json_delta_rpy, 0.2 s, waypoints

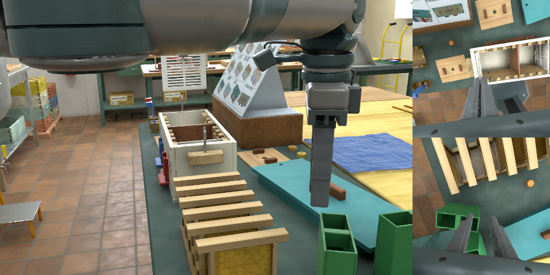R 585 -495 146, 0 0 -100, 54 84 0, 35. L 574 132 309, 0 1 -100, -16 -99 -1, 2. Base. Camera 253 -933 393, 32 90 -29, 94 -35 -3

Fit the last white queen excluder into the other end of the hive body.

{"right": {"position": {"x": 0.2, "y": 0.2, "z": 0.0}}, "left": {"position": {"x": -7.8, "y": -22.0, "z": -39.8}, "rotation": {"roll": -0.4, "pitch": 0.1, "yaw": 0.0}, "grip": 0.00}}
